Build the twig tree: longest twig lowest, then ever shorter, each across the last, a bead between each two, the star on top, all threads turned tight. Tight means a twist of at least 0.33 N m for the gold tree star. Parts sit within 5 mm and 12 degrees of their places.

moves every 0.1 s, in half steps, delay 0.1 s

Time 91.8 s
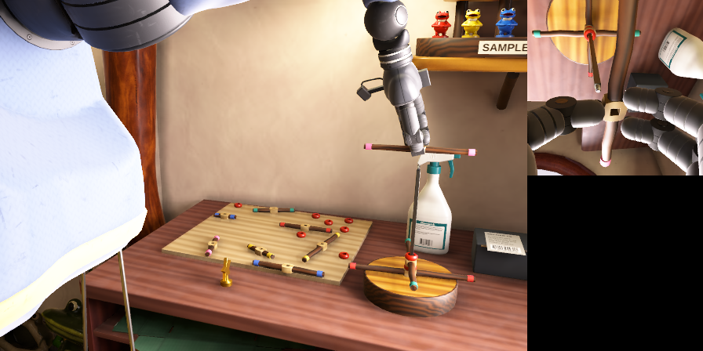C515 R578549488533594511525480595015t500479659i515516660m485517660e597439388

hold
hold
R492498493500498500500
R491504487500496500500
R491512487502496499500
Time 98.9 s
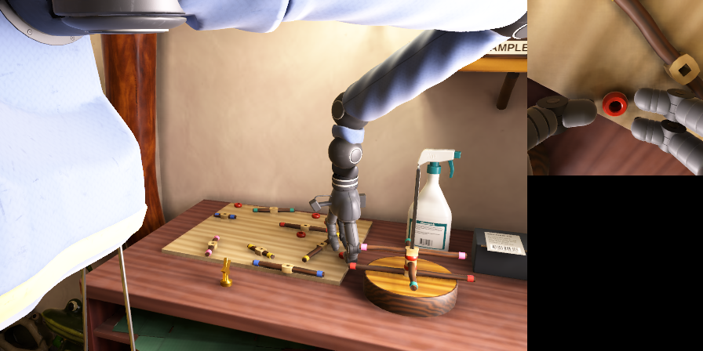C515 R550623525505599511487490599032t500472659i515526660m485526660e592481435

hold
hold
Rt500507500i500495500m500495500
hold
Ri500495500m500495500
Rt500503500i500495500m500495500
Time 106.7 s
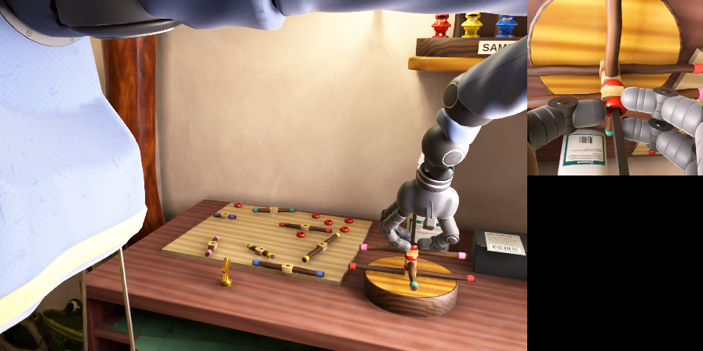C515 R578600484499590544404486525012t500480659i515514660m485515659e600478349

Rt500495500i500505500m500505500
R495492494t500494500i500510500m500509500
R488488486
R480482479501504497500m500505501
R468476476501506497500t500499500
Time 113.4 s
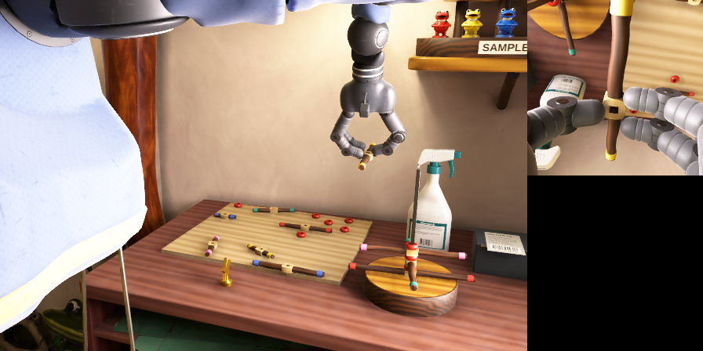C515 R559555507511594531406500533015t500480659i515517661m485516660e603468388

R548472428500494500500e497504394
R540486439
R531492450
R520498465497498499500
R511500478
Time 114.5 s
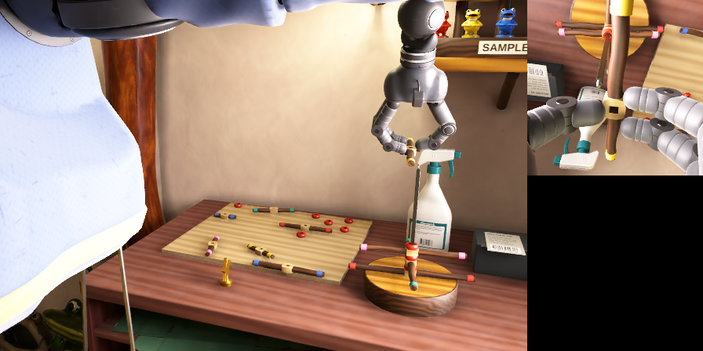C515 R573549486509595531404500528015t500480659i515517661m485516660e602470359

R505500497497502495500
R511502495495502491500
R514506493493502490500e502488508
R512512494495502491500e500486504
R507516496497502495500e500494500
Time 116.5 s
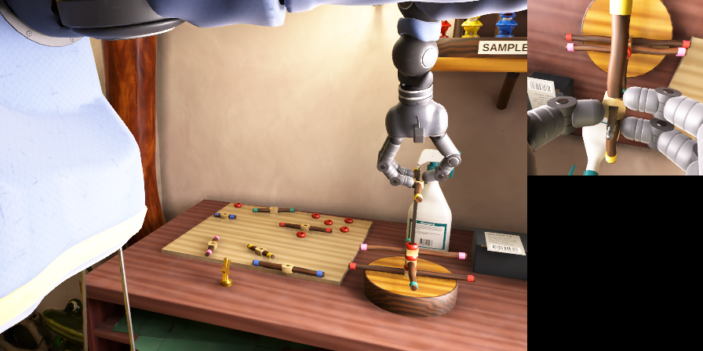C515 R578567485517595526405509530014t500480659i515516660m485516660e602471364

R495572498514498497500e499530462
R495566496521498493500e493526443
R496562493520500494500e493528447
R495558496512500496500
R496550497
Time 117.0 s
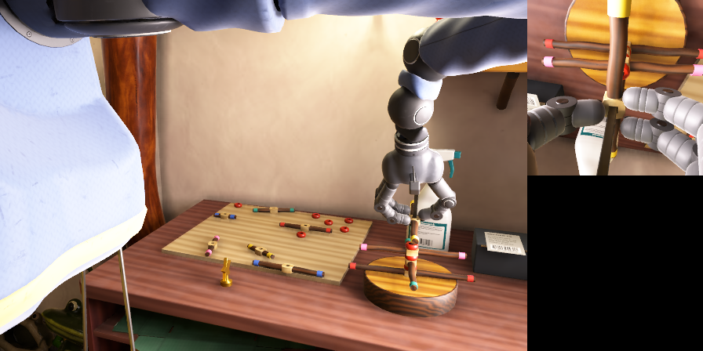C515 R578587484520591537405509531014t500479659i515516660m485516661e602478358

R497540499
R496528497
R496516497
hold
Rt500504498i500497499m500498499
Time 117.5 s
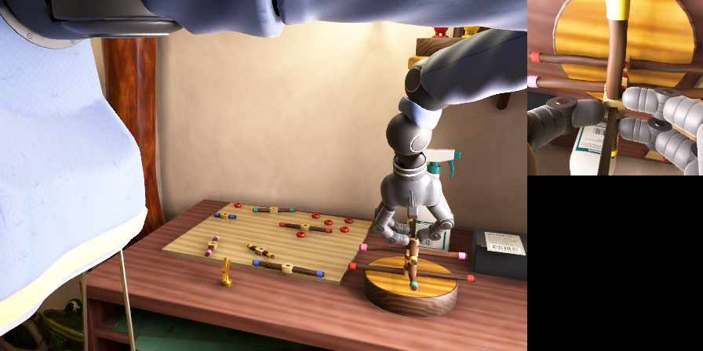C515 R578596484521590538405509531013t500480659i515516660m485514660e602482358

hold
hold
R496498500t500502499i500498499m500500501
R496500500t500499500i500500499m500501501
Rt500498500i500502500m500503500
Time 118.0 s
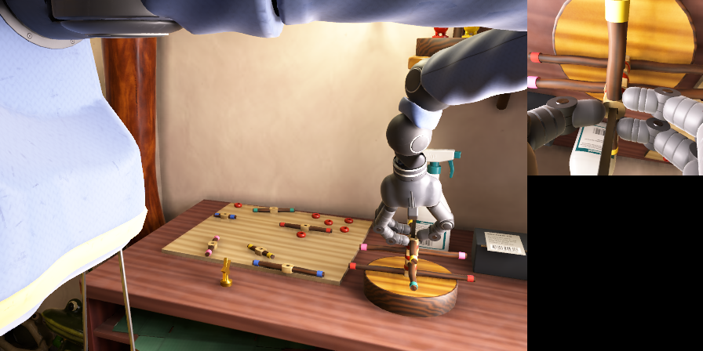C515 R577596484521590538405509531012t500479659i515516660m485513659e602482357

Rt500497500i500504500m500504500
Rt500496500i500505501m500505500
R497496499t500493499i500509500m500510500
R494490492t500496499m500509500
R488482486
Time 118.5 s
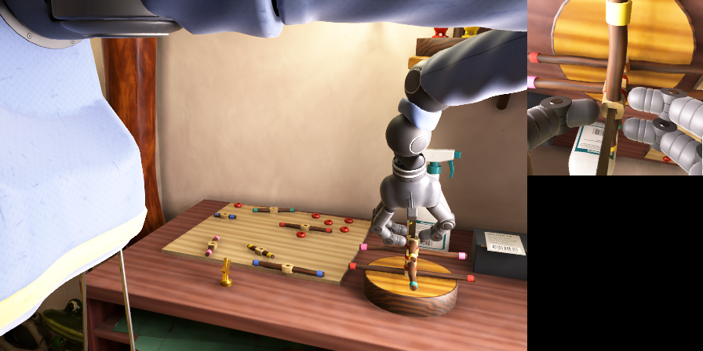C515 R577596484521590538405509531026t500473659i515522660m485520659e602482358

R478476480502504499500i500502500m500504501
R464474478501508502500
R445478494499514503500
R430486516497520504500
R428498544496524505500
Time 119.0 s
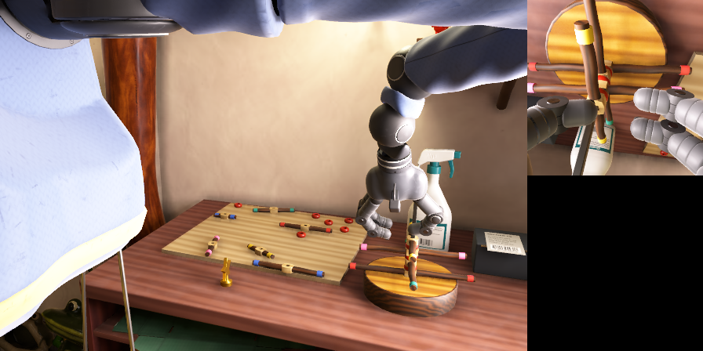C515 R568591481522590537408507538031t500472658i515526660m485526660e602481358

R434508561494524505500
R441514573492524506500
R446516579492524506500
R449518585493522508500
R450520591493520508500
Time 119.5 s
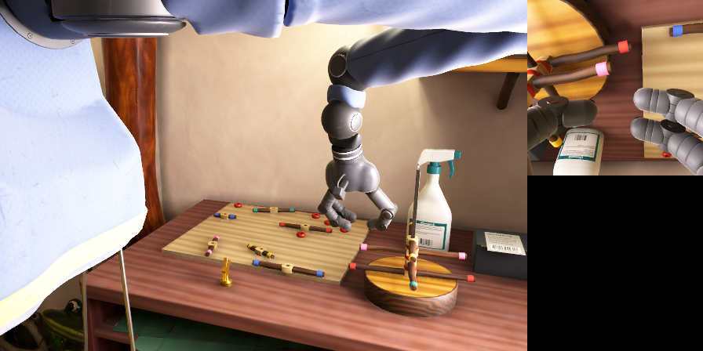C515 R552595499524594526419504558031t500473658i515526660m485526660e602481398

R452522595493520508500e467498632
R454522598493518508500e460478631
R458522598494518510500e456470619
R459522595496516509500e457492603
R458518598496514509500e455512593
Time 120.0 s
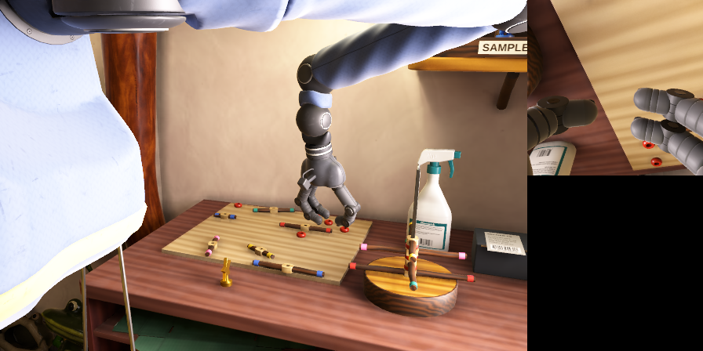C515 R540602526519597516430502572031t500473658i515526660m485526660e591478436

R458526594496514509500e454528585
R458526594497512508500e451532579
R458532585499508507500e450532573
R464536570500506504500e456536559
R475536551501504502500e466534542
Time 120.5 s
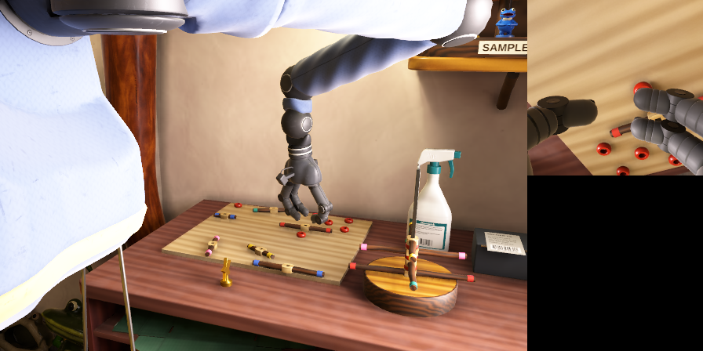C515 R529610552513599510439500579031t500473658i515526660m485526660e577484461

R482534532
R490526516
R494516505
hold
hold
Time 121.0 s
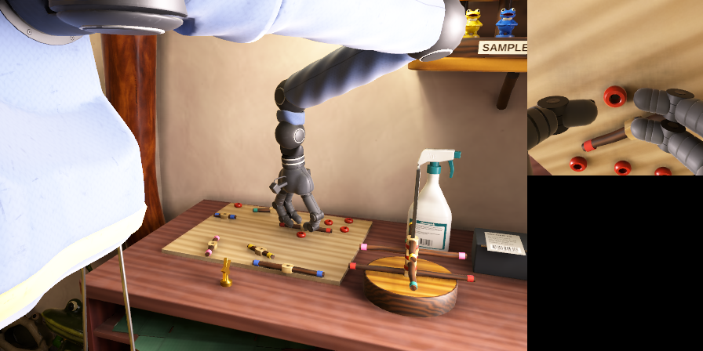C515 R526618558512599510440500580031t500473658i515526660m485526660e570490468

hold
R500502500500498500500
R501510502
R501516502
R500518500
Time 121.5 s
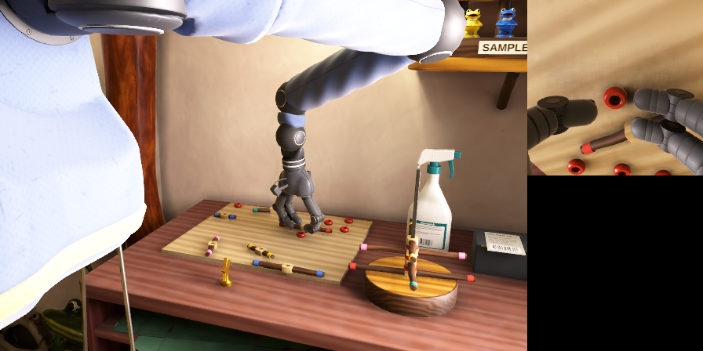C515 R526620559512599510439500579031t500473658i515526660m485526660e570491468

R499514498
R499508498
R497504499
hold
hold
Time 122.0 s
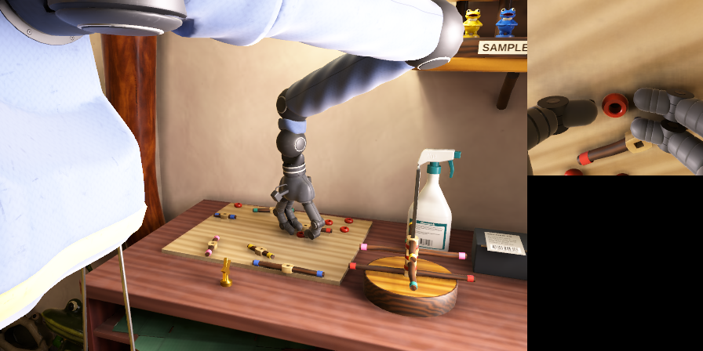C515 R526624559512599510439500579031t500473658i515526660m485526660e570493468

R499496498
hold
hold
Rt500506500i500495500m500495500
hold
Ri500495500m500495500
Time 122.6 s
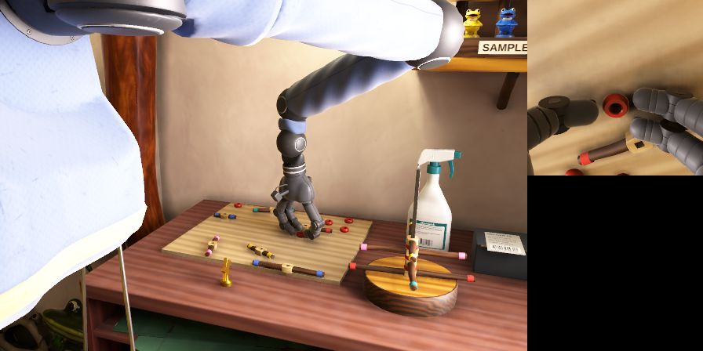C515 R526624559512599510439500579026t500475658i515524660m485524660e570493468

Rt500503500i500495500m500495500
Ri500495500m500495500
Rt500502500i500495500m500495500
Rt500503500i500495500m500495500
Rt500504500i500495500m500495500
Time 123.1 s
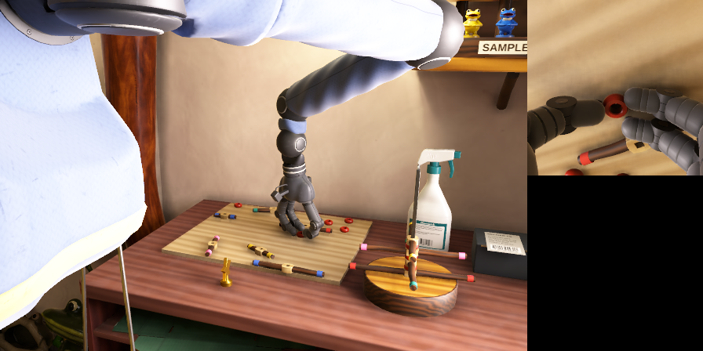C515 R526623559512599510439500579015t500479659i515517660m485517660e570493468

Rt500499500i500501500m500495500
R497498499t500500499i500499499m500499499
Rt500502498i500498498m500499498
hold
R499492498m500499499
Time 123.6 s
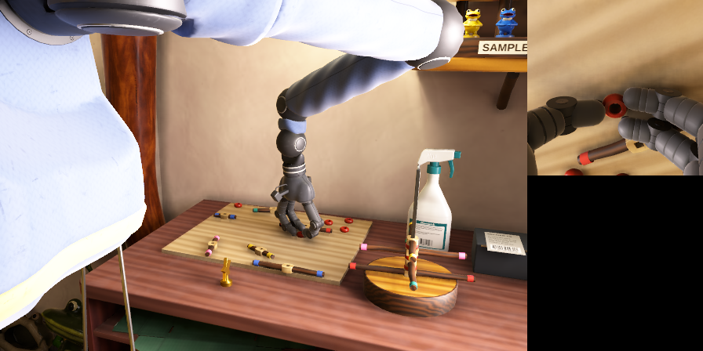C515 R526623559512599510439500579013t500480658i515516660m485514660e570493468

R498484496t500502500
R501472493
R506460486501498497500e512472489
R511448478501494497500
R517436471500492500500
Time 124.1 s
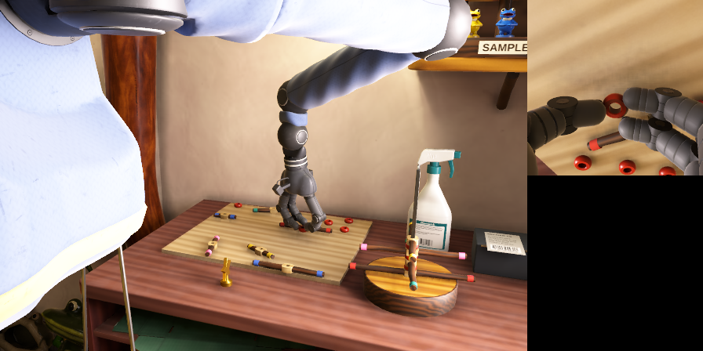C515 R528617556513599511438500578013t500480659i515516660m485514660e572490467

R526430459500490500500
R536424448500486500500
R540422441498484501500
R541424436498484501500e546454423
R543426435500482500500e542454420
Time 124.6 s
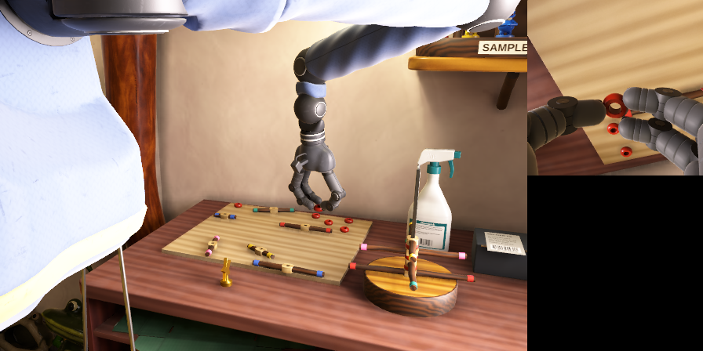C515 R537597543511598513429499570013t500480659i515516660m485514660e583478451

R544428432499480498500e541460414
R545428430497480499500e537466411
R544430432498478501500e535466406
R544430432500478500500
R546430431497480499500
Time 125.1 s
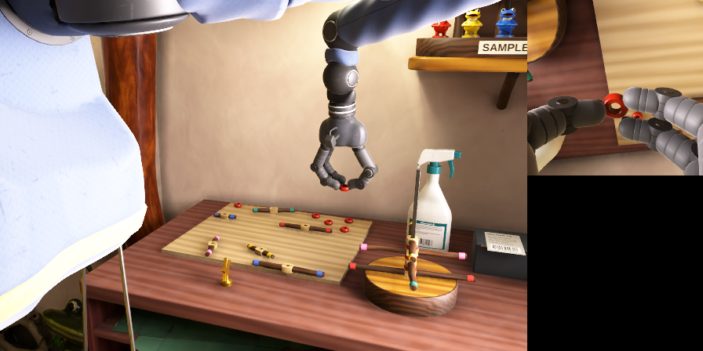C515 R550578524509598516416499555013t500480659i515516660m485514660e595466426

R546430431497480499500
R545428434497478499500
R547428433497480499500
R547430433496482502500e511486404
R547438433496484502500e507488409
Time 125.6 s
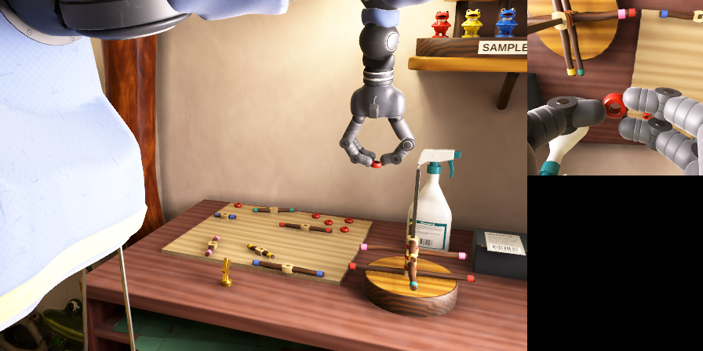C515 R563559505507598516407500537013t500480659i515516660m485514660e601460398

R547448433496488502500e504496412
R542462438497492499500e501496423
R534474449497496499500e497484438
R525486460e496480453
R518492473e496484466
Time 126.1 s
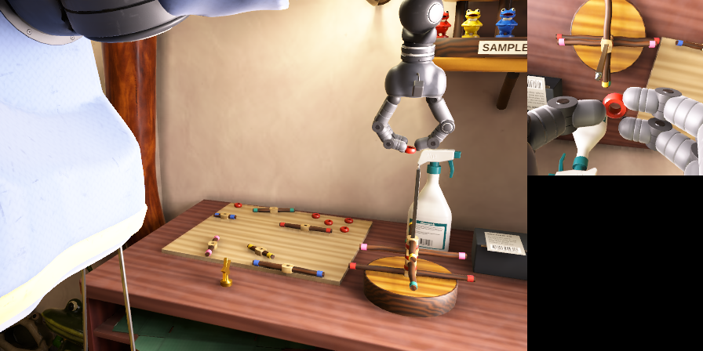C515 R575549489504599516404499529013t500480659i515516660m485514660e602456375

R508494485
R502496495
hold
hold
hold
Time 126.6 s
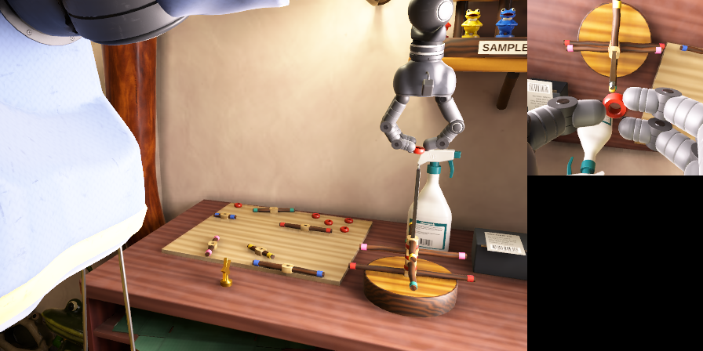C515 R577549486504599515404500529013t500480659i515516660m485514660e601454370

R496498497499498498500
R498498496495498496500e497484513
R497504495490500494500e495468530
R497508495486502491500
R498514496489500492500e497480533
R498520496494500496500e497484520
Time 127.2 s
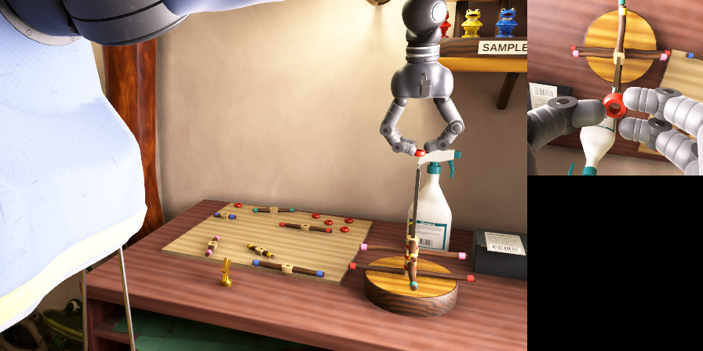C515 R578550485508599509404506529013t500480659i515516660m485514660e600449377

R498520496e498494510
R496518497499500498500e499496507
R496518497e500500504
R497514499
R497508499
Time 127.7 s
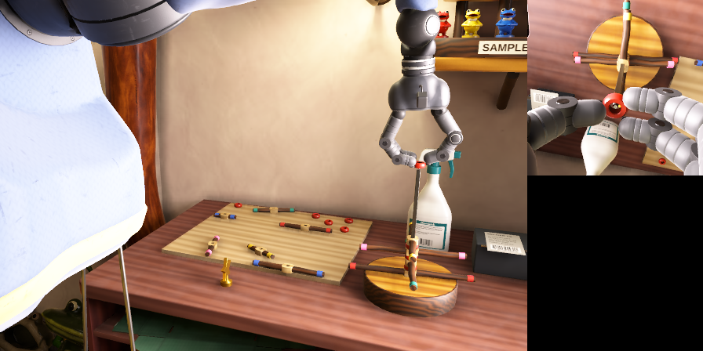C515 R578556485511599505404509528013t500480659i515516660m485514660e599445381

hold
hold
hold
R496504500
R496516500
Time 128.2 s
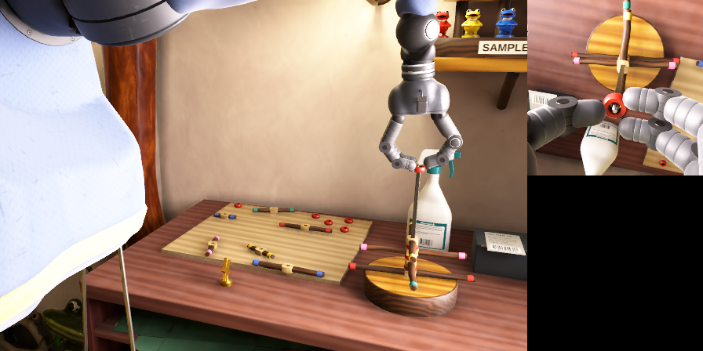C515 R578558485511599505404509528013t500480659i515516660m485514660e600446381

R497530499
R496542497502500499500
R496548497510500497500
R495548496520498494500
R495544494526498493500
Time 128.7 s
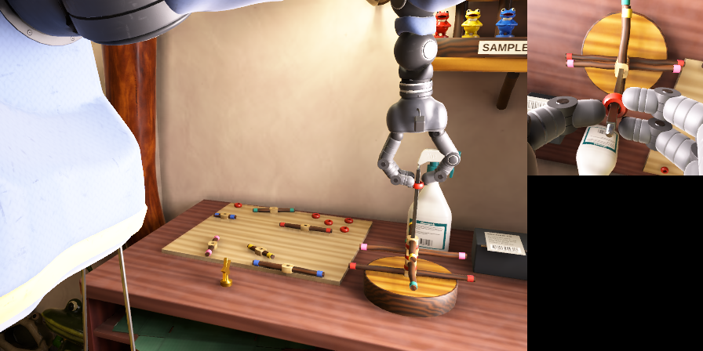C515 R578568485511599508405509529013t500480659i515515660m485514660e601451381

R495540494529500492500e507572418
R495540494529500492500e504584412
R495546496528498493500e499576415
R495550496524498494500
R496550497518500495500
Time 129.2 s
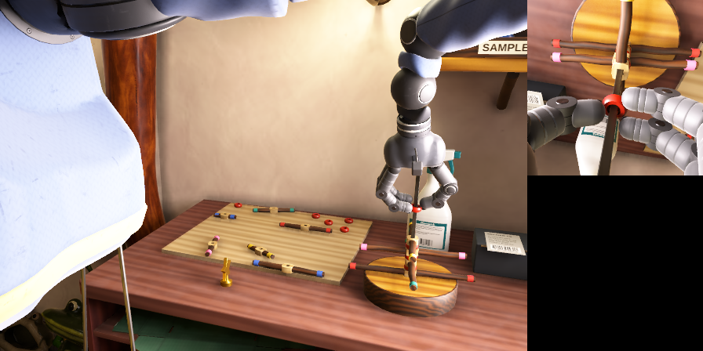C515 R578580485518593531405508529013t500479659i515515659m485515660e602468363

R496542497
R496536497
R496526497
R496516497
R496506497
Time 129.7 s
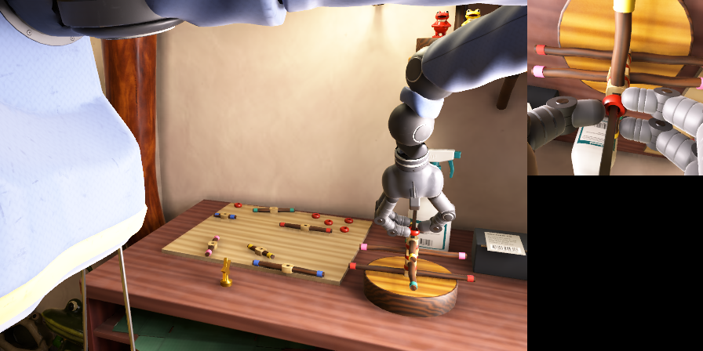C515 R578592485520590538405508530013t500479659i515515659m485515660e602474359

hold
hold
Rt500502499m500499500
R497500499t500500499m500499500
Rt500498500i500502500m500502500
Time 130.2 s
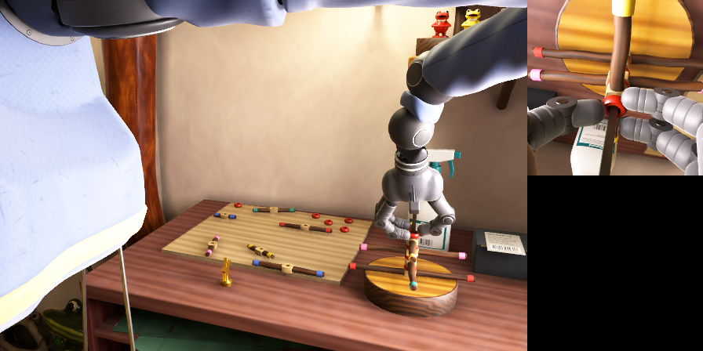C515 R578593484520590538405508530013t500479659i515515659m485515660e602475359

Rt500497500i500503500m500503500
Rt500495500i500505500m500505500
Rt500493500i500509501m500510500
R497496499t500495500
Rt500498500i500506501
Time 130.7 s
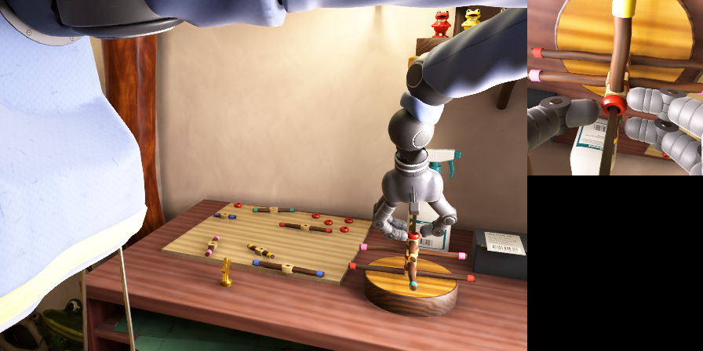C515 R578594484520590538405508530026t500473659i515521660m485522660e602475359

Ri500503500
hold
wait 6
R495494496
R494488488
R489480479500502500500
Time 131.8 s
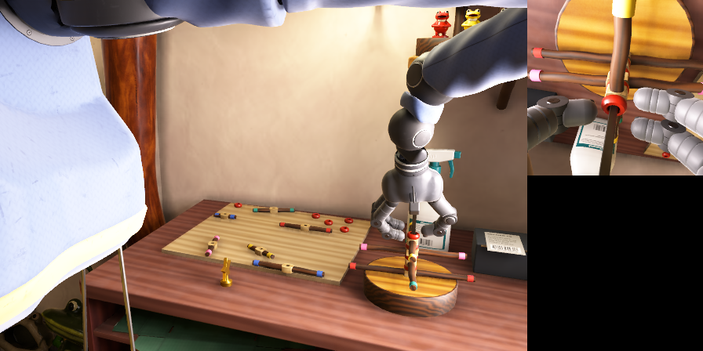C515 R578593484520590538405508530031t500472659i515526660m485526660e602475358

R484474468500504500500
R474468462498510501500
R466466464495520503500e500486504
R459472472493528504500e507478539
R455480487491532505500e510476571
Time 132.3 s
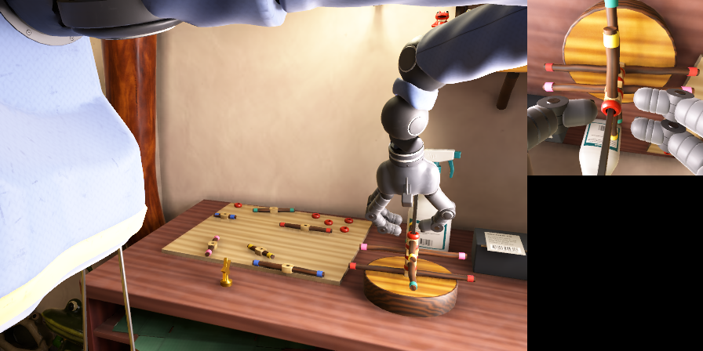C515 R572587476522591536408507538031t500472659i515526660m485526660e601474354

R454488499491534505500e509470592
R456492507492536506500
R456496511490538507500
R455500517490538507500
R453502522493536508500
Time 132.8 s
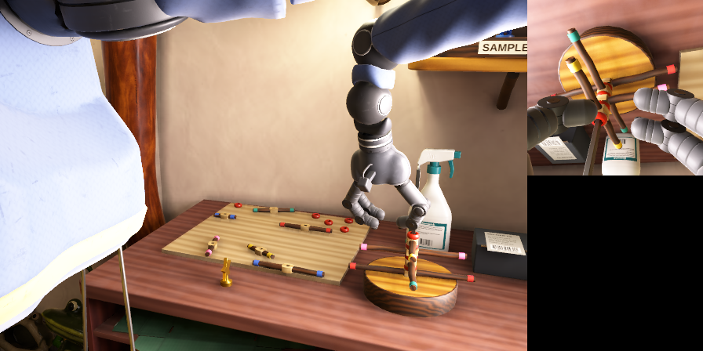C515 R561584475526594522424506565031t500472659i515526660m485526660e603466378

R451504523495536507500
R452506525495536507500
R452508529496536509500e485492584
R451510532496536509500e483492581
R449512533497536511500e478480579
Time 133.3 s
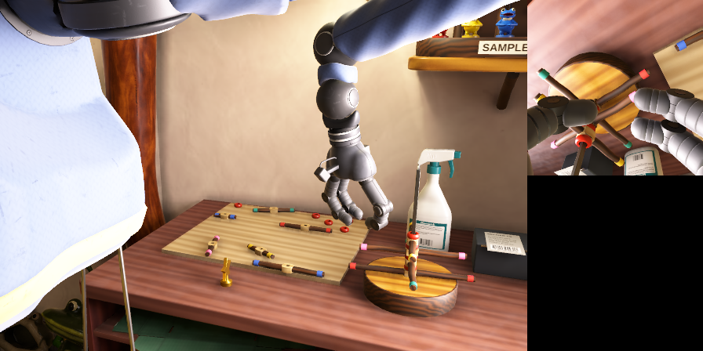C515 R549587481523597508451504587031t500472659i515526660m485526660e599462407

R449514533498536510500e477478573
R450514535500534509500e481494559
R449518533501534511500e483514549
R450520535501536511500
R450524535501536511500
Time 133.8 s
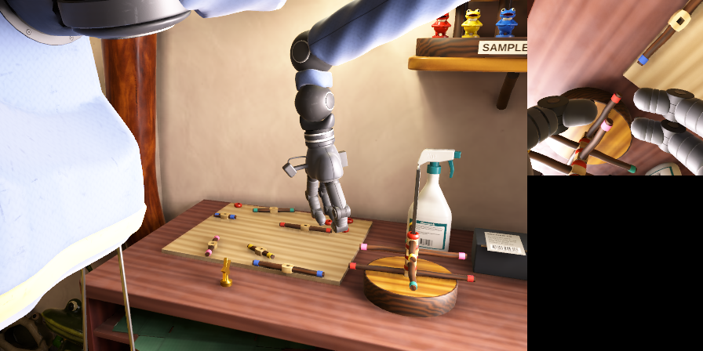C515 R535592491516599500483503599031t500472659i515526660m485526660e593459428

R450528535503536510500
R450532535503534510500
R452538534503534510500
R454546533505534509500e495558521
R457556529506532508500
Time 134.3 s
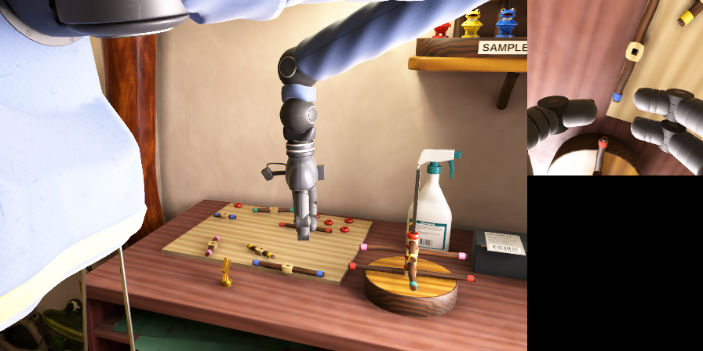C515 R522601501506600497517502598031t500472659i515526660m485526660e589468440

R466558522505526506500
R478556514505518504500
R486546507504510503500
R492530502
R496516500
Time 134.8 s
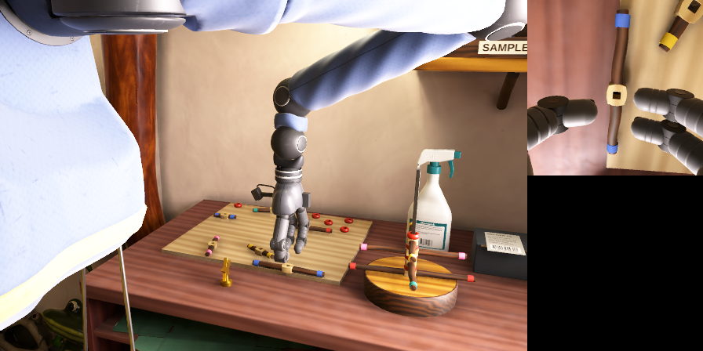C515 R514616507501600499538501592031t500472659i515526660m485526660e587482445

hold
hold
hold
R499504498e504498495
R502510499501502502500
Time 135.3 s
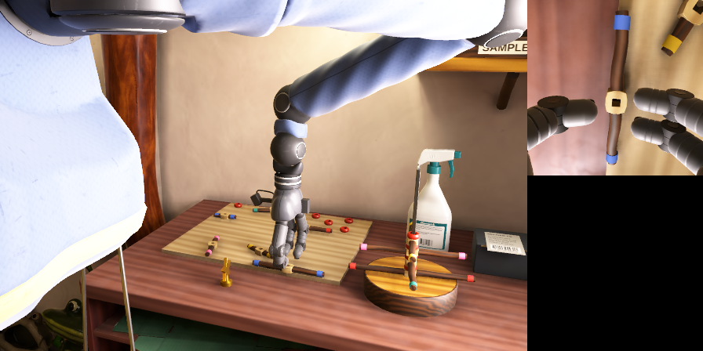C515 R514619507500600500538500592031t500472659i515526660m485526660e587484445

R500516500
R497518499
R497514499
R497508499
hold
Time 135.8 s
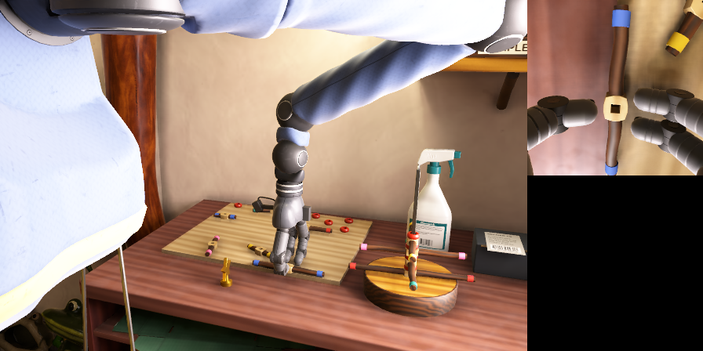C515 R514623507499600500539500592031t500472659i515526660m485526660e586486445

hold
R497498499
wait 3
Rt500506500i500495500m500494500
hold
Rt500506500i500495500
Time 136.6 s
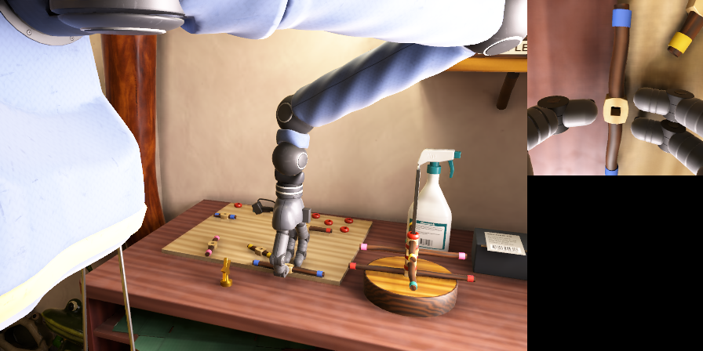C515 R514624507499600500539500592030t500473659i515525660m485525660e586487445

Ri500495500m500494500
Rt500502500i500495500m500494500
Rt500499500i500495500
Rt500499499i500500499m500499499
Rt500502498i500499499m500499498
